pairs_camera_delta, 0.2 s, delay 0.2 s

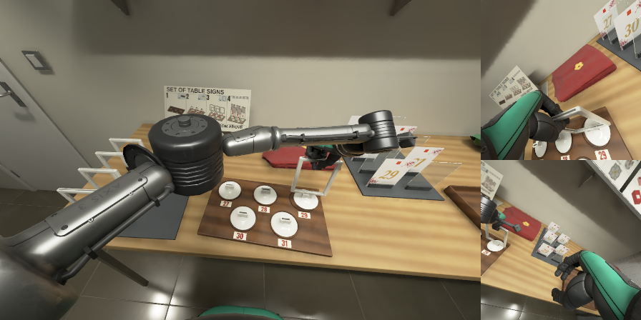R 487 10 151, 0 72 69, 28 -66 69, 22, tips 15 28 124, 24 65 125, 6 65 125, -10 40 66, -21 39 59. L 235 20 522, -10 72 68, 8 69 -72, 0, tips 15 -47 121, 24 -47 125, 6 -47 123, -10 -43 56, -22 -42 50. Base. Head 4 41. Camera 566, 0 -73 -68

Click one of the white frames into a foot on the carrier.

R: position x=+0 y=+0 z=+0 grip=+1 thumb thumb_x=+0 thumb_y=+0 thumb_z=+0 index index_x=+0 index_y=+0 index_z=+0 middle middle_x=+0 middle_y=+0 middle_z=+0 little little_x=+1 little_y=+0 little_z=-1 | L: position x=+3 y=+0 z=-1 rotation rx=+0.0 ry=-1.1 rz=+0.4 thumb thumb_x=+8 thumb_y=-35 thumb_z=-24 index index_x=-9 index_y=+24 index_z=-14 middle middle_x=-2 middle_y=+17 middle_z=-11 ring ring_x=-1 ring_y=+0 ring_z=+0 little little_x=+0 little_y=+0 little_z=+0 | base forward=+0 left=+0 turn_left=+0.0
